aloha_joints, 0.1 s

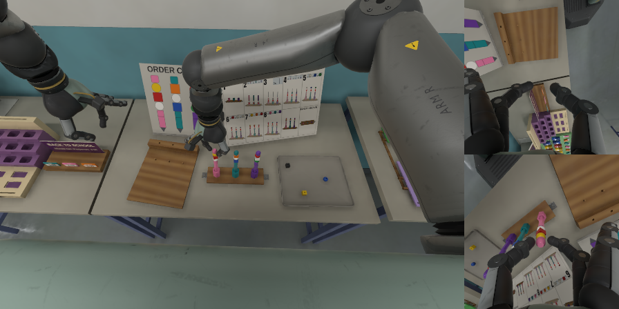R joints 100 -4 -114 85 -66 12 122, 482 77 193, -1 0 -100, 53 85 -1, 20, tips 0 -20 145, 23 96 135, 0 17 146, -23 91 138. L joints 132 65 -127 117 -84 15 120, 446 377 334, 0 -1 -100, -95 30 0, 27, tips 0 23 144, 23 -100 131, 0 -22 146, -23 -102 129. Torso joints 849. Base. Head 2 59. Camera 124 5 760, 52 2 -86, 4 -100 0
[2.299, 1.141, -2.214, 2.041, -1.466, 0.268, 2.088, 0.21, 0.000, 0.023, 0.144, 0.023, -0.100, 0.131, 0.000, -0.022, 0.146, -0.023, -0.102, 0.129, 1.739, -0.075, -1.988, 1.490, -1.154, 0.210, 2.134, 0.16, 0.000, -0.020, 0.145, 0.023, 0.096, 0.135, 0.000, 0.017, 0.146, -0.023, 0.091, 0.138, 0.849, 0.000, 0.000, 0.000, 0.035, 1.023]

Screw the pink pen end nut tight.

[2.300, 1.140, -2.213, 2.040, -1.467, 0.269, 2.088, 0.22, 0.000, 0.023, 0.144, 0.023, -0.103, 0.129, 0.000, -0.022, 0.146, -0.023, -0.102, 0.129, 1.794, -0.097, -2.057, 1.510, -1.073, 0.262, 1.698, 0.19, 0.000, -0.022, 0.145, 0.023, 0.101, 0.131, 0.000, 0.020, 0.146, -0.023, 0.100, 0.132, 0.849, 0.000, 0.000, 0.000, 0.034, 1.023]
